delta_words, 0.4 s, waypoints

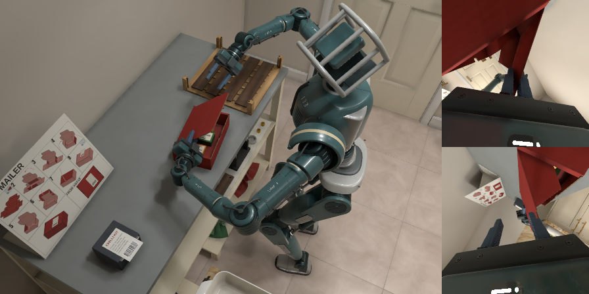R -30 1137 1211, -58 43 -69, 72 67 -19, 55. L -109 1225 1008, 17 13 98, -69 -69 22, 9. Base. Camera 1365, 0 79 61, 100 0 0

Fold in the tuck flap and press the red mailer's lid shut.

R left 11 up 25 near 75 tipaway 12 cw 12 tipright 9 open 4 L down 5 tipright 2 close 4 B500500500
